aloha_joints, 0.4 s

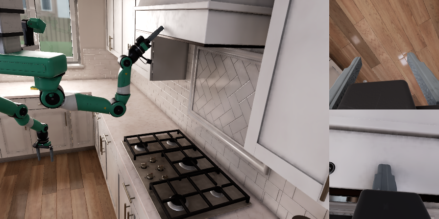R joints 61 67 110 -2 -45 0, 244 -655 1800, 34 -66 67, -89 -46 0, 0. L joints -14 45 5 0 -50 14, 383 107 878, 0 0 -100, 0 -100 0, 80. Torso joints 495. Base. Camera -990 -744 1842, 93 3 -35, 6 -100 7
[-0.237, 0.777, 0.090, 0.000, -0.867, 0.237, 1.00, 1.071, 1.171, 1.921, -0.028, -0.783, 0.006, 0.00, 0.495, 0.000, 0.000, 0.000]

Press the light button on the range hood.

[-0.237, 0.779, 0.086, 0.000, -0.865, 0.237, 1.00, 1.068, 1.142, 2.040, -0.028, -0.874, 0.002, 0.00, 0.495, 0.000, 0.000, 0.000]
